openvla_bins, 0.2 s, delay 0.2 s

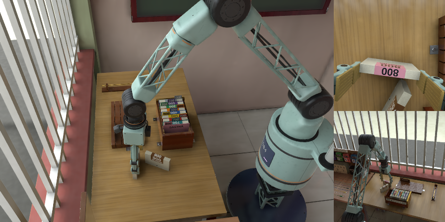R -132 214 1339, -3 72 69, 5 -69 72, 120. Base. Camera 1156, 2 -72 -69

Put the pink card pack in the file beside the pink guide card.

131 108 112 128 129 129 170 128 128 128
